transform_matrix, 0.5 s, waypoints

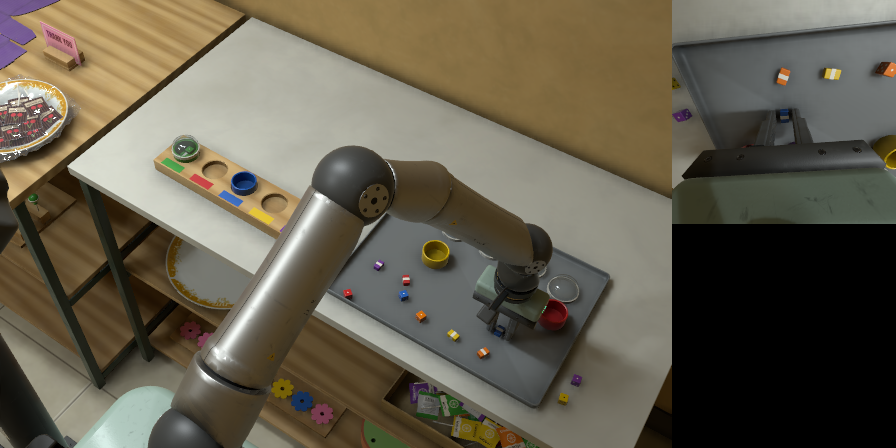R 556 -215 20, 0 0 -100, 1 100 0, 23. Base. Camera -213 -367 1181, 54 34 -77, 55 -84 1
matrix: -1.000 0.014 -0.002 0.556 0.014 1.000 0.002 -0.215 0.002 0.001 -1.000 0.020; gripper: 0.023
base: 0.000 0.000 0.000

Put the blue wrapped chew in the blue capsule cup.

matrix: -1.000 0.013 -0.002 0.556 0.013 1.000 0.001 -0.215 0.002 0.001 -1.000 0.020; gripper: 0.007
